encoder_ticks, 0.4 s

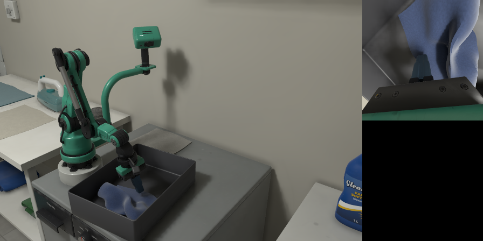R joints 2 13 157 10 81 -168, 255 24 41, 17 17 -97, -23 -95 -21, 0. Camera 849 -525 638, -56 71 -42, 79 61 -1
2068,2199,3831,2165,2966,131,0

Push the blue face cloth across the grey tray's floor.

2068,2302,3934,2164,2966,131,0
